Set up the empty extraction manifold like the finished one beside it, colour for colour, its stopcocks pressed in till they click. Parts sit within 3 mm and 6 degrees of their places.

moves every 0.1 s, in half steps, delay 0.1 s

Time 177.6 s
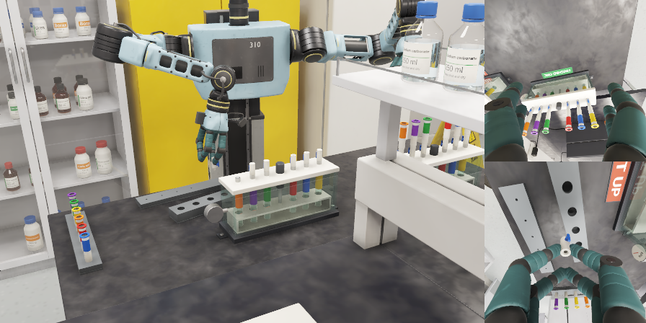C522 R476618549478597486542497409006t519489629i519511630m481505628r481495628e416542566 L625579594505597474598500519112t519566631i519434631m481434631r481566631e622567672

R524476440500420500500e501492501
R526476442500420500500
R526476442497420500500
R527476443499420499500
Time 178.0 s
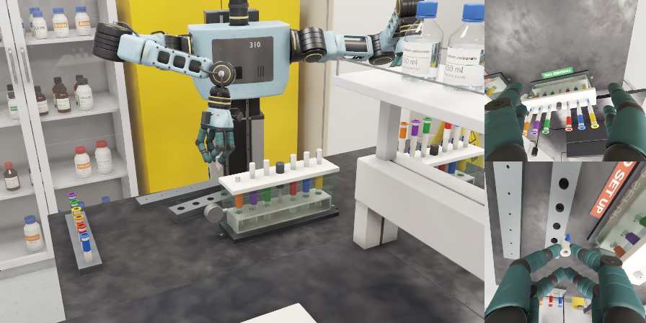C522 R481614539486597479578497437006t519489629i519511630m481505628r481495628e416541566 L625579594505597474598500519112t519566631i519434631m481434631r481566631e622567672

R527476443499420499500
R528476445500420500500
R530476443499420499500e506500497
R531474445497420500500
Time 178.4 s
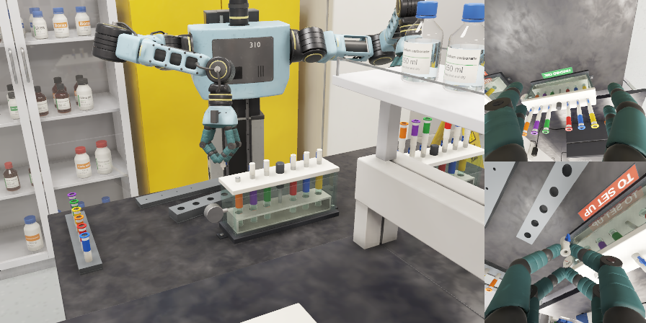C522 R486610530498597475597497477006t519489629i519511630m481505628r481495628e416542566 L625579594505597474598500519112t519566631i519434631m481434631r481566631e622567672

R531474445497422500500
R531472445499420499500
R530472443500420500500
R531472442500420500500
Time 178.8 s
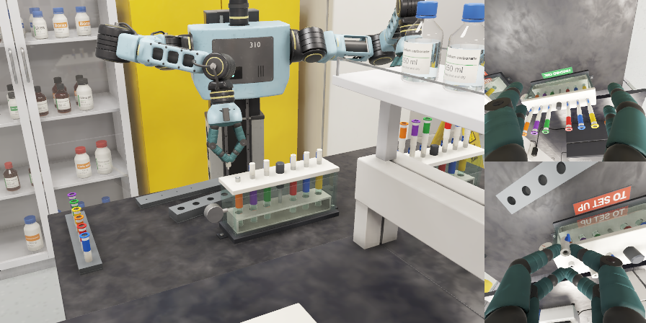C522 R492606520509597476598496522006t519489629i519511630m481505628r481495628e418542565 L625579594505597474598500519112t519566631i519434631m481434631r481566631e622567672

R530474443499424499500
R530478446499430499500
R523490457499446499500
R516500470497462500500e530510492
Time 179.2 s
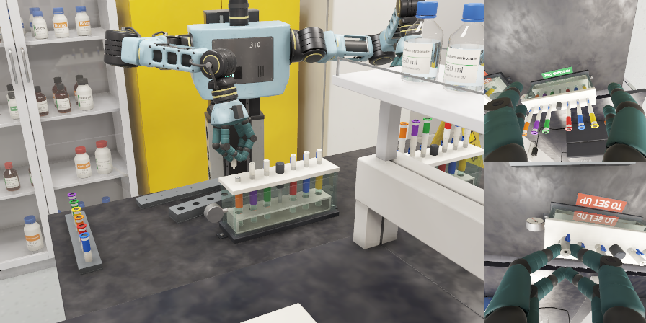C522 R498602511518597483579496561006t519489629i519511630m481505628r481495628e424545563 L625579594505597474598500519112t519566631i519434631m481434631r481566631e622567672

R508504482497478500500e520504495
hold
R499500499
hold
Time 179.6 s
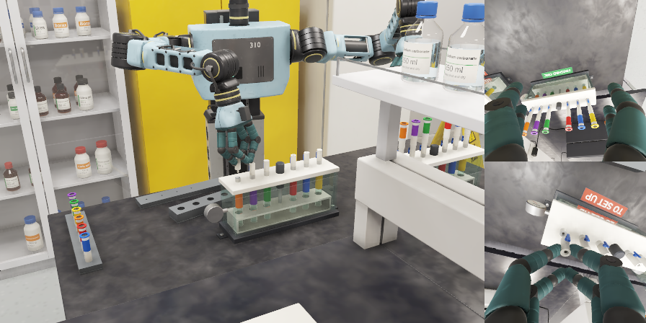C522 R500602507521597486568496573006t519489629i519511630m481505628r481495628e428547562 L625579594505597474598500519112t519566631i519434631m481434631r481566631e622567672

hold
R496504501
R496510501499498501500
R496520501
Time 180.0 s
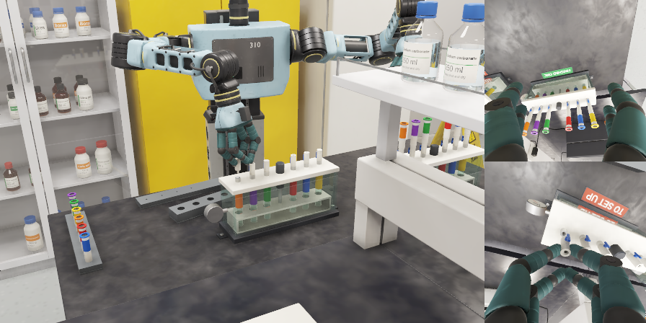C522 R500602506521597485568497574006t519489629i519511630m481505628r481495628e428547562 L625579594505597474598500519112t519566631i519434631m481434631r481566631e622567672

R496528501
R499532501
R499532501t499523488i500463473
R499528501
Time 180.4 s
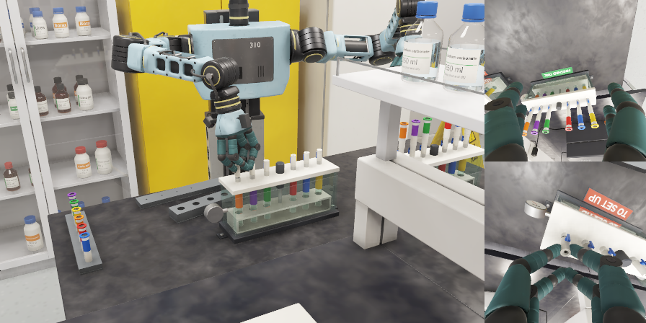C522 R500607506520597485567497574006t519489629i519511630m481505628r481495628e428548561 L625579594505597474598500519112t519566631i519434631m481434631r481566631e622567672

R497528503
R497528500
R497524500t501525486m500470478r500530478
R497512500
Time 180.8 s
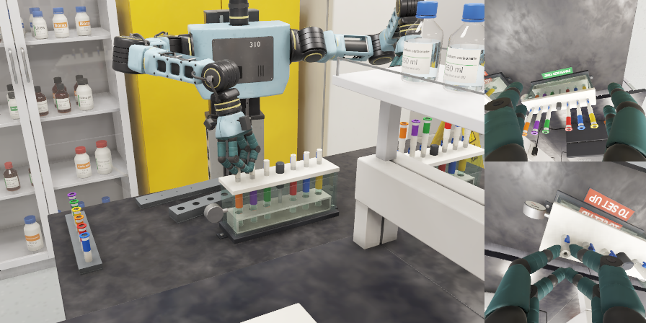C522 R500608507520597485567498574005t518489629i519511630m481505628r481495628e428549561 L625579594505596474598500519112t519566631i519434631m481434631r481566631e622567672

R497500500t501525485i500463473m500470476r500530477
R497498500
hold
hold
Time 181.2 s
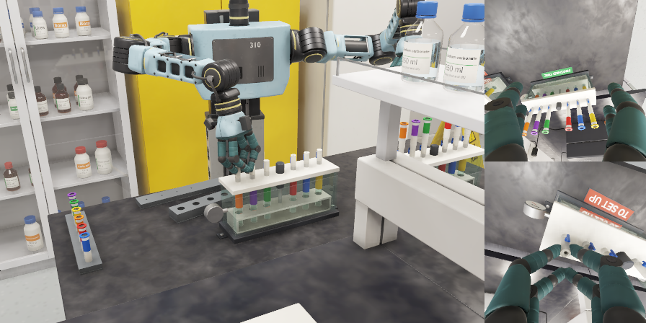C522 R500607506520597486567497574005t519490629i519511630m481504628r481495628e428549561 L625580593505597475598500519112t519566631i519434631m481434631r481566631e622567672

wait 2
Rt500520489i500469481m500475483r500525483
Rt500507497i500489495m500491495r500509495
Rt500499500i500501500m500501500r500499500
Rt500497500i500503500m500503500r500497500
Rt500496500i500503500m500503500r500497500
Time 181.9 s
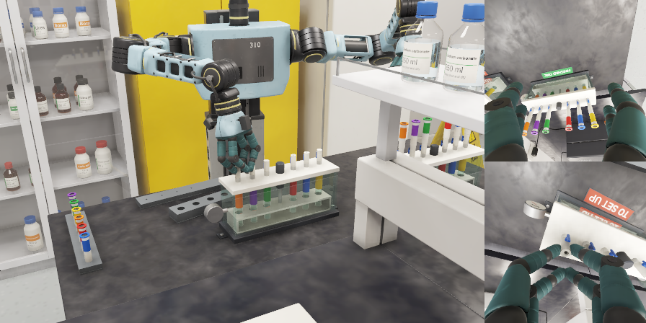C522 R500607506520597485567497574009t519488630i519513630m481506628r481493628e428549561 L625579594505597474598500519112t519566631i519434631m481434631r481566631e622567672

hold
Rt500499500
Rm500503500r500497500
Rt500499501i500501500m500506502r500494502
Rt500498501i500502500m500507502r500493502
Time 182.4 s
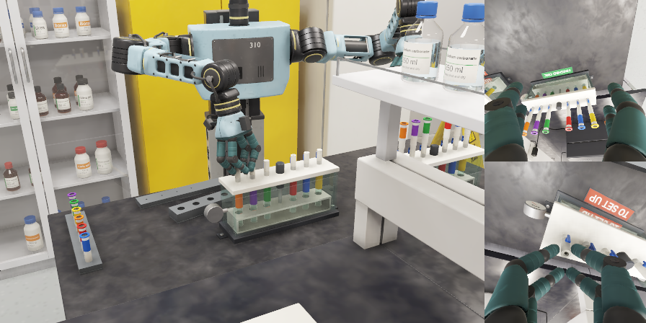C522 R500608506520597485567497574014t519485629i519515630m481509628r481491628e428549561 L625579594505597474598500519112t519566631i519434631m481434631r481566631e622567672

Rt500497501m500507502r500494502
Ri500502501r500496502
Rm500504501r500497501
hold
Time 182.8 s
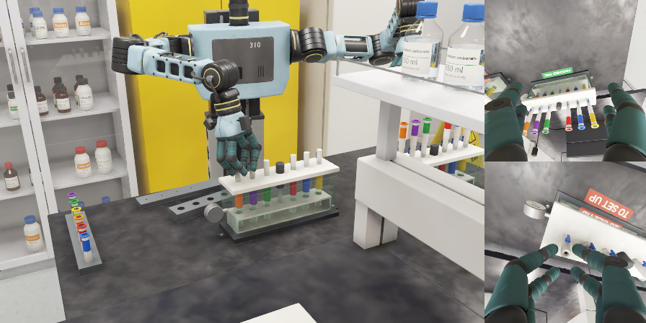C522 R500608506520597485567497574018t519483630i519517631m481516630r481484630e428549561 L625579594505597474598500519112t519566631i519434631m481434631r481566631e622567672

hold
R497480503
R494460503e500482503
R483444502499500499500e490472507
R460444501497502497500
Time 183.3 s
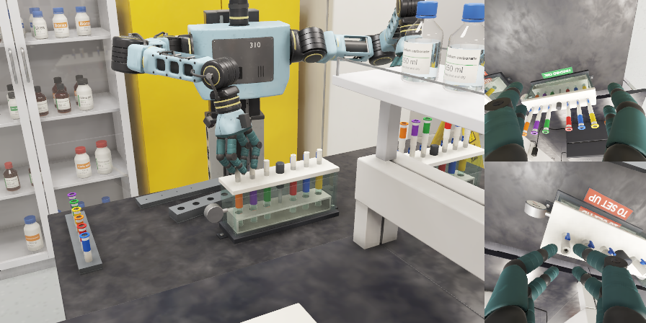C522 R500605506520597485567497574020t519482631i519518631m481518631r481482631e428548561 L625579594505597474598500519112t519566631i519434631m481434631r481566631e622567672

R419468500493504493500
R377498501491506490500
R347522501488506487500e365522557
R334532501487506485500e366530570
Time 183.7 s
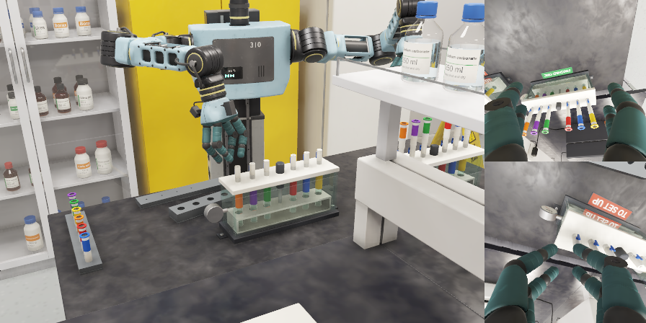C522 R490599506523596482568498573020t519482631i519518631m481518631r481482631e417546565 L626580594505597474598500519112t519566631i519434631m481434631r481566631e622567672

R333536503485506486500e374536581
R333538503485508486500e386540589
R333538503484508485500e399538597
R333538503484508485500e413534600
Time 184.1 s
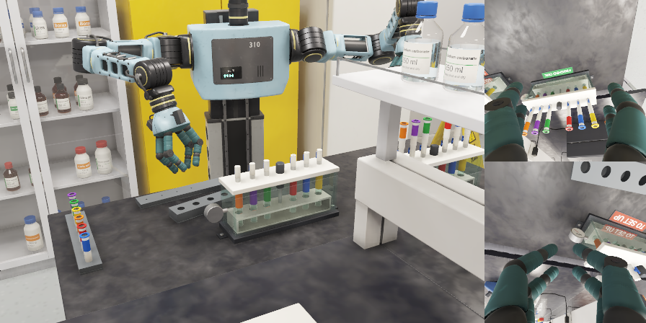C522 R463605505530591473571498571020t519482631i519518631m481518631r481482631e395552577 L625579594505597474598500519112t519566631i519434631m481434631r481566631e622567672

R333540503484508485500e427532598
R331538501484510485500e441528593
R331540501482510486500e453524585
R331538501484510488500e465518575
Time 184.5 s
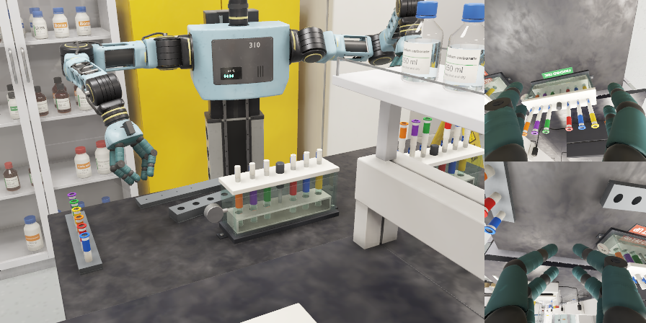C522 R436611505537585463574497568020t519482631i519518631m481518631r481482631e382557594 L625579594505597474598500519112t519566631i519434631m481434631r481566631e622567672

R340538502485508489500
R351538502486506491500
R385538501489506494500
R421534502492504497500
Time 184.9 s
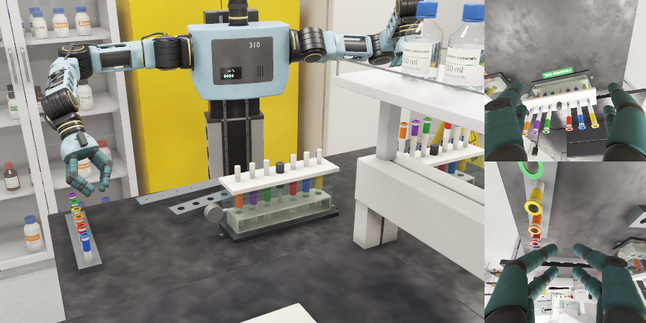C522 R410617504541579455576497565020t519482631i519518631m481518631r481482631e377560604 L625579594505597474598500519112t519566631i519434631m481434631r481566631e622567672

R456524502
hold
hold
hold
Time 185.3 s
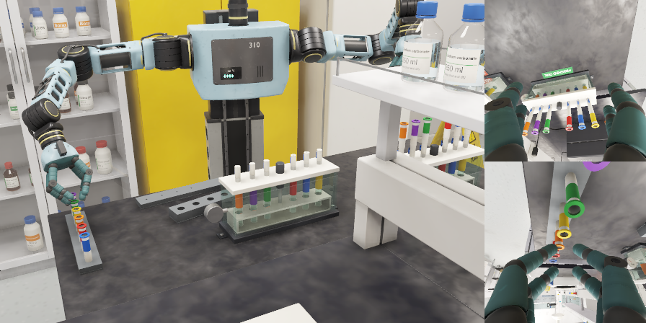C522 R399622504542577451577498563020t519482631i519518631m481518631r481482631e376561605 L625579593505597474598500519112t519566631i519434631m481434631r481566631e622567672

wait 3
R503498500
R504498502
R504498502
hold
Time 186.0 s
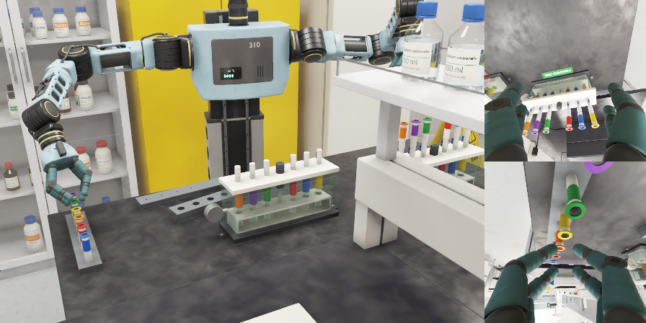C522 R399622504542577451577498563020t519482631i519518631m481518631r481482631e376561605 L625579594505597474598500519112t519566631i519434631m481434631r481566631e622567672

hold
hold
R500510500t500496500i500504499m500504500r500496500
R500522500499500499500
R500532500
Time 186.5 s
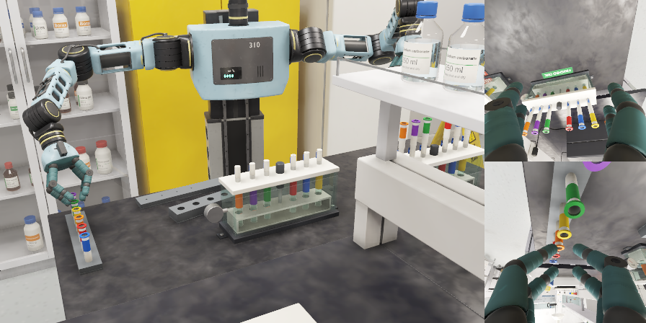C522 R400622504542577451577498563021t519482631i519519631m481519631r481482631e377561605 L625579594505597474598500519112t519566631i519434631m481434631r481566631e622567672

R501536501i500501500
R500534503500500500500
R500532503
hold
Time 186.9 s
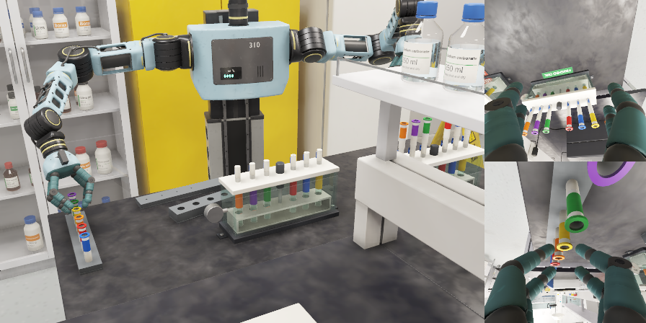C522 R400628504542576451577498563027t519478631i519522631m481522631r481478631e377561603 L625579593505597474598500519112t519566631i519434631m481434631r481566631e622567672

hold
hold
R500500503
hold
hold
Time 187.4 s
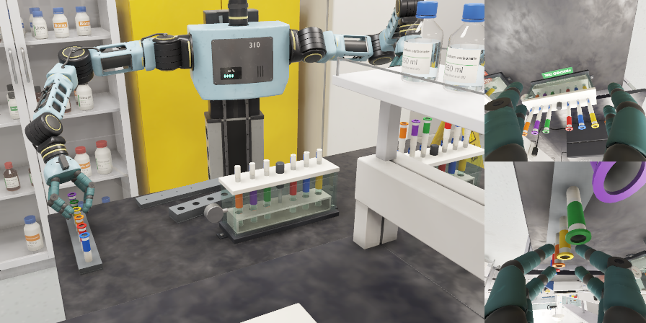C522 R400631504542576451577498563027t519478631i519521631m481522631r481478631e377562603 L625579594505597474598500519112t519566631i519434631m481434631r481566631e622567672

Rt500511500i500489500m500489500r500511500
Rt500502500i500497499m500497499r500504499
Rt500506498i500490497m500490497r500510497
Rt500504500i500496500m500496500r500505500
Rt500503501i500497501m500497501r500503501
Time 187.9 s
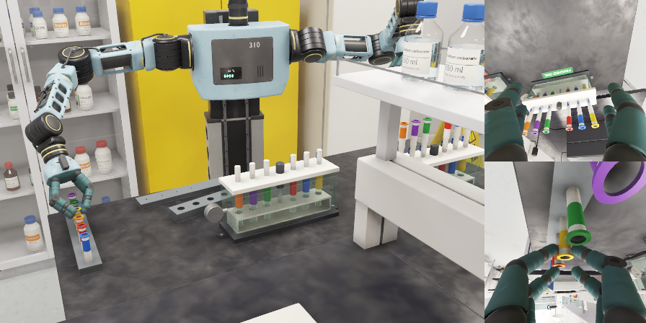C522 R400631504542576451577498563016t519483630i519516630m481516630r481484630e377562603 L625579594505597474598500519112t519566631i519434631m481434631r481566631e622567672

Rt500497502i500504502
Rt500496500m500497501r500502501
Rt500505498i500493498m500495498r500506498
Rt500512496i500484494m500487494r500513494
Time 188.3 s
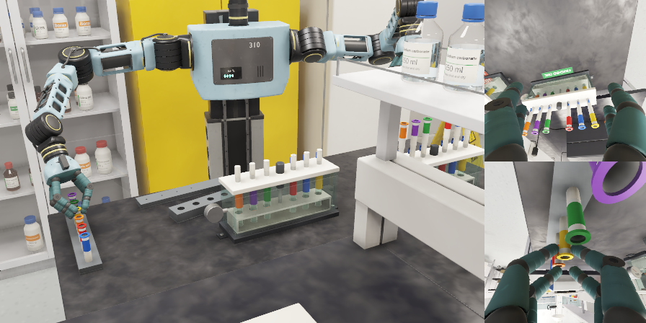C522 R400631504542576451577498563017t519483632i519516631m481513631r481488631e377562603 L625579594505597474598500519112t519566631i519434631m481434631r481566631e622567672

Rt500516494i500479491m500483491r500517491
Rt500501500i500497499m500499500r500501500
Rt500504498i500489495m500495498r500506498
Rt500509496i500482492m500488495r500512495
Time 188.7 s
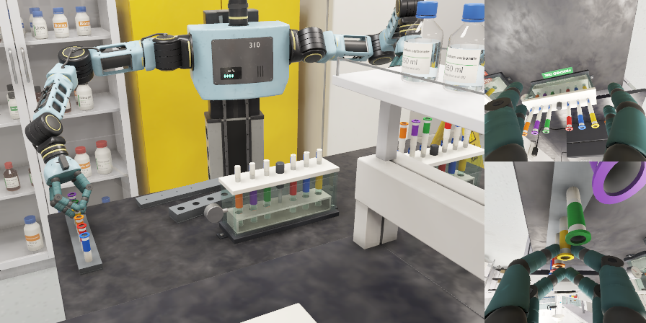C522 R400631504542576451577498563010t519487630i519513631m481506628r481494628e377562603 L625579594505597474598500519112t519566631i519434631m481434631r481566631e622567672

Rt500511495i500481491m500486493r500514493
R501490501i500482492
R501472501
R507446502r500513493
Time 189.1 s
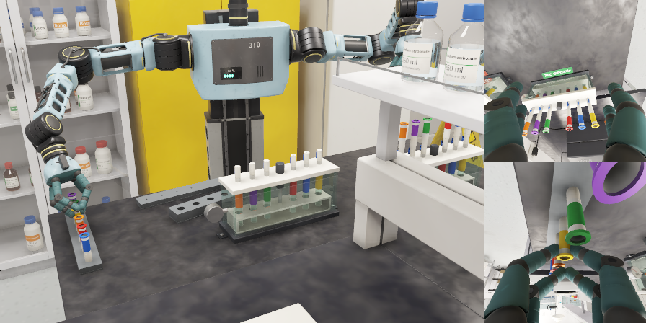C522 R400630504542576451577498563010t519487630i519513630m481506629r481495629e377562603 L625579594505597474598500519112t519566631i519434631m481434631r481566631e622567672

R518418505500502500500
R549406510500504500500
R588408517500506500500
R623422523500506500500
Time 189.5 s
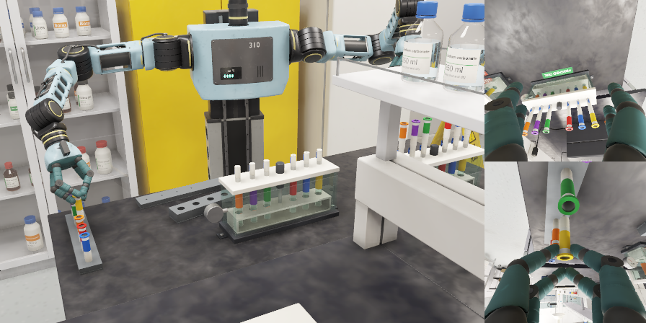C522 R403620504542576451578498563010t519487630i519513630m481506629r481495629e376560606 L625579594505597475598500519112t519566631i519434631m481434631r481566631e622567672

R646440527500508500500
R659452529499508499500
R664460530499508499500
R665464531500510497500
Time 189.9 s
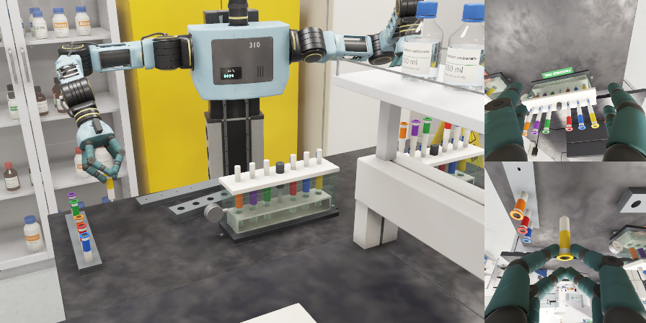C522 R424609508539577449581499559010t519487630i519513630m481506629r481495629e376559607 L625579594505597475598500519112t519566631i519434631m481434631r481566631e622567672

R664464533500510497500e524484438 Le501500499
R663464531500510497500
R663464531499510499500
R661464532499510499500
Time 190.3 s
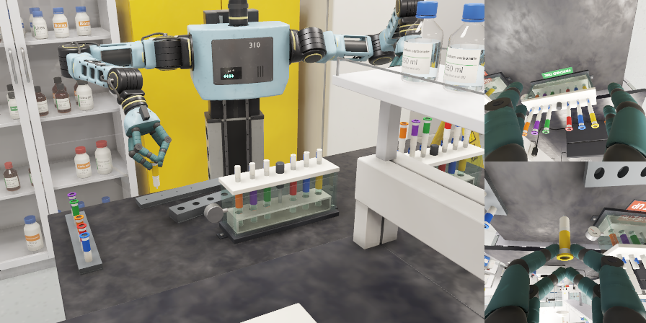C522 R451603513536577447584498555010t519487630i519513630m481506629r481495629e379558598 L625579594505597475598500519112t519566631i519434631m481434631r481566631e622567672

R663464531499510499500
R663464531500510497500
R663464531500510497500
R663464531500510497500e627466402
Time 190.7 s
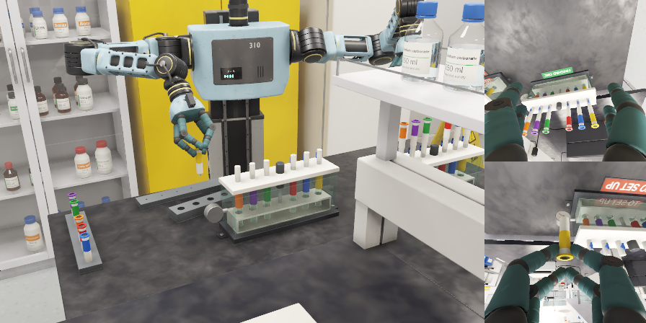C522 R478597518533577445587499550010t519487630i519513630m481506629r481495629e391553581 L625579594505597475598500519112t519566631i519434631m481434631r481566631e622567672

R663464534499510499500e639464412
R663464534499510499500e651464426
R663464534499510499500e659470440
R661464532499510499500e666470458
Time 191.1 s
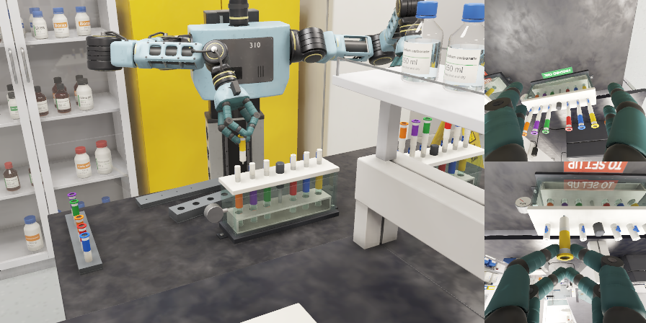C522 R505592522530577443590498544010t519487630i519513630m481506629r481495629e413548566 L625579594505597475598500519112t519566631i519434631m481434631r481566631e622567672

R661464532499508499500e668474475
R658466532499508499500e666476493
R650468532499506499500
R627478528500506497500
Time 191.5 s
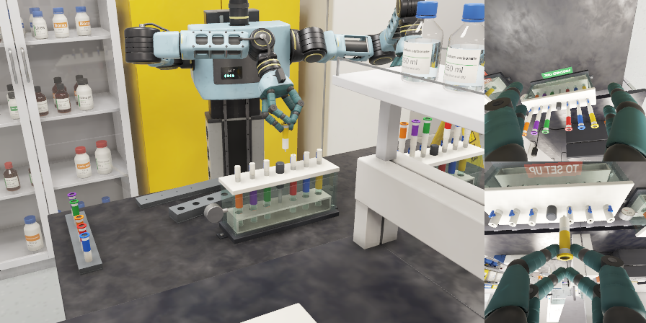C522 R531586527526577441592499539010t519487630i519513630m481506629r481495629e440543561 L625579594505597475598500519112t519566631i519434631m481434631r481566631e622567672

R594492520
R557504513
R527506506499500499500
hold
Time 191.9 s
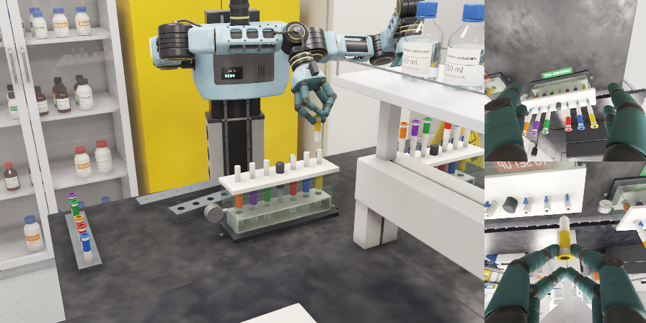C522 R550584531525577441593498536010t519487630i519513630m481506629r481495629e459542563 L626580594505597474598500519112t519566631i519434631m481434631r481566631e622567672

hold
hold
hold
hold
R496498501
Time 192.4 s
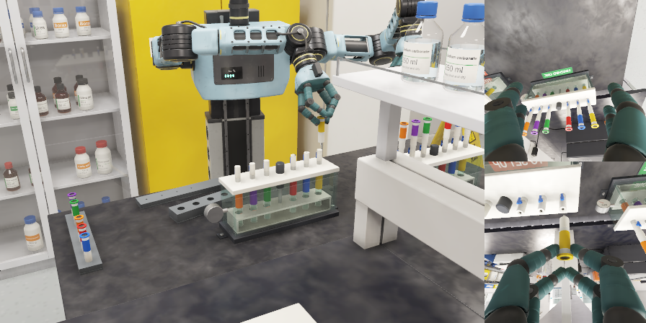C522 R551585531525576440593498536010t519487630i519513630m481506629r481495629e460543564 L625579594505597474598500519112t519566631i519434631m481434631r481566631e622567672

R493498501
hold
hold
hold
hold
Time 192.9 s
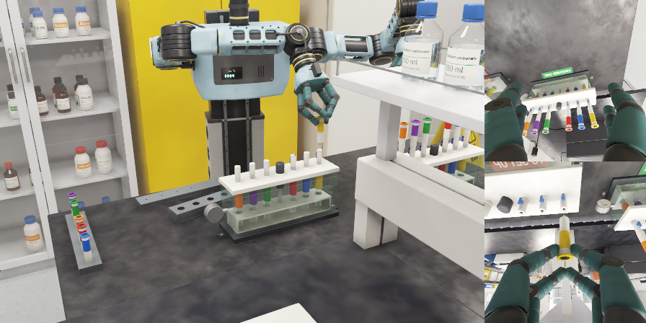C522 R550585531525576440593498536010t519487630i519513630m481506629r481495629e460543564 L625579594505597474598500519112t519566631i519434631m481434631r481566631e622567672

R497506503501500501500t500517492i500472484m500477486r500523486
R497512506t500525486i500463474m500468476r500532476
R497522506500500503500i500462473m500467475r500532475
R498528504
R497528503
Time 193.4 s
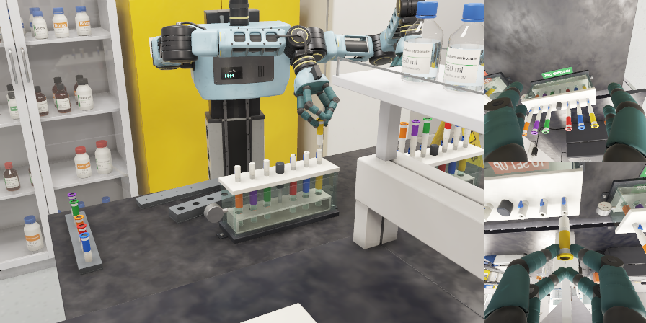C522 R550587531524577441593499536008t519487629i519512630m481505628r481496628e460543564 L625579594505597474598500519112t519566631i519434631m481434631r481566631e622567672

R497526503
R497520503
R497522500
R499518499
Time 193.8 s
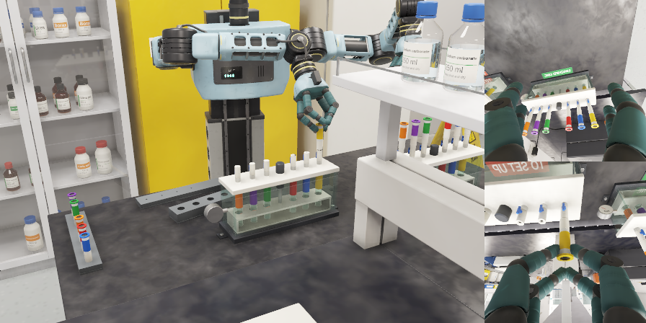C522 R550590532524577440593499536008t519488629i519512630m481505628r481496628e460545563 L625579594505597474598500519112t519566631i519434631m481434631r481566631e622567672

hold
R497506500
R497500500
R499498499
R497498500
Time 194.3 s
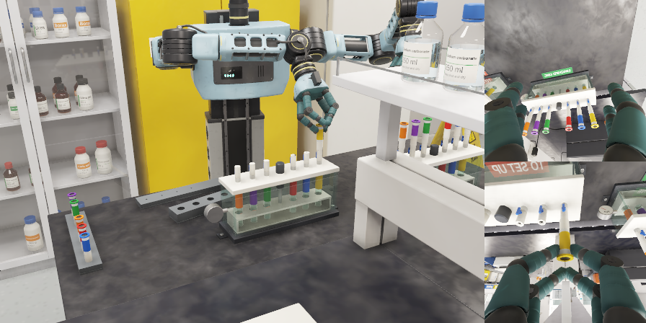C522 R550590532524577441593499536008t519488629i519512630m481505628r481496628e460545563 L625579594505597474598500519112t519566631i519434631m481434631r481566631e622567672

hold
hold
Rt500513494i500479489m500482489r500518489
Rt499500500i500499500m500501500r500501500
Rt500498500i500502500m500502500r500498500
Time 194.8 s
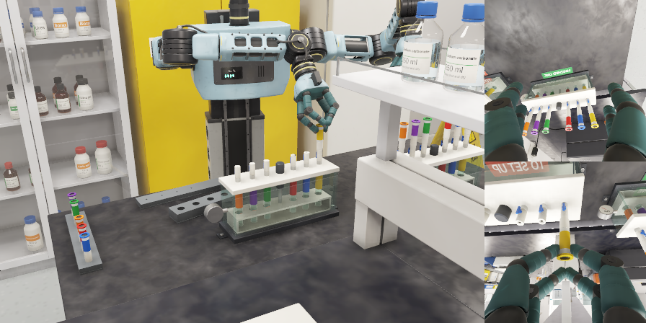C522 R550590532524577440593499536009t519487629i519512630m481506628r481495629e460545563 L625579594505597474598500519112t519566631i519434631m481434631r481566631e622567672

Rt500496500i500504500m500504500r500496500
Rt500493501i500507500m500510501r500488501
Rt500491501i500508500m500511501r500487501
Rt500496501i500506500m500510502r500488502
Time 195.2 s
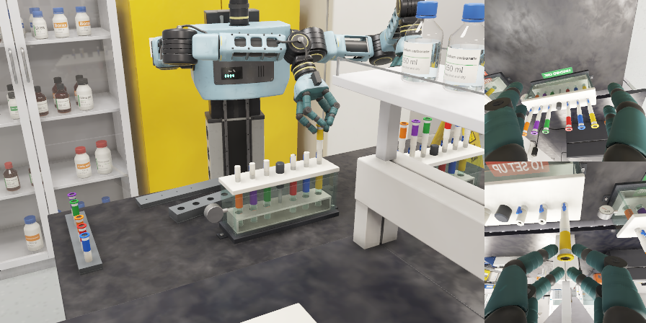C522 R550590531524577440593499536020t519482630i519518631m481512629r481489629e460545563 L625579594505597474598500519112t519566631i519434631m481434631r481566631e622567672

Ri500503500m500507501
Rm500504501r500496501
hold
hold
R499480501t500499500
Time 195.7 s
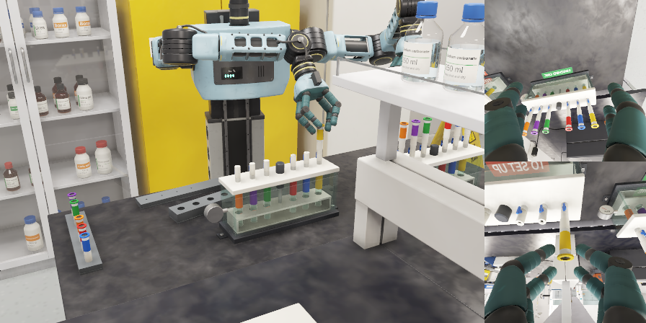C522 R550590532524577440593499536027t519479631i519522631m481521631r481479631e460545563 L625579594505597474598500519112t519566631i519434631m481434631r481566631e622567672

R496460501
R492440500m500501500e497472506
R479436495e484470503
R446458479500502500500e452478495
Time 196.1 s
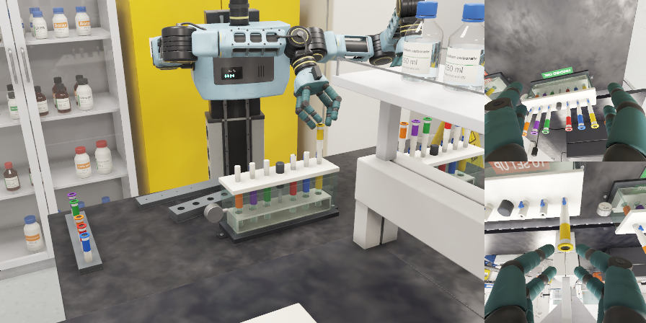C522 R550585531524577440593499536028t519478631i519522631m481521631r481479631e460543564 L625579594505597474598500519112t519566631i519434631m481434631r481566631e622567672

R406490461501504499500e417494486
R374518447503504500500
R354534440503506500500
R349542440504506502500
